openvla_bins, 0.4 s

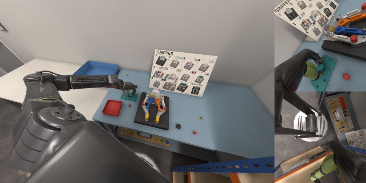R 201 613 355, 18 97 16, -23 -12 97, 96, tips 15 -12 123, 21 106 124, 4 106 125, -13 107 122, -28 104 102. L -48 26 705, 1 65 76, -76 50 -42, 16, tips 15 -31 124, 24 -62 125, 6 -63 126, -10 -42 56, -22 -42 51. Base. Head 33 49. Camera 1425, 0 -65 -76

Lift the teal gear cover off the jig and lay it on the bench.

128 128 128 128 128 128 255 128 128 128 128 128 128 128 128 128 128 128 128 128 128 128 128 128 128 128 128 128 92 128 135 128 128 121 128 128 121 128 128 129 133 128 130 131 128 128 128 128 128
